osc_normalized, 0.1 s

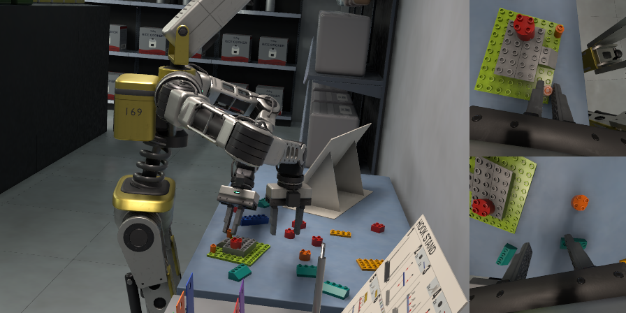R 350 -222 103, 0 0 -100, 98 19 0, 55. L 216 -63 36, -22 -47 -86, -90 43 0, 14. Base. Camera 90 -1806 675, 7 97 -23, 100 -5 7

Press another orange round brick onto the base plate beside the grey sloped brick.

[0.000, 0.000, 0.000, 0.000, 0.000, 0.000, 0.00, 0.002, -0.001, -0.011, 0.000, 0.000, 0.000, 1.00, 0.000, 0.000, 0.000]
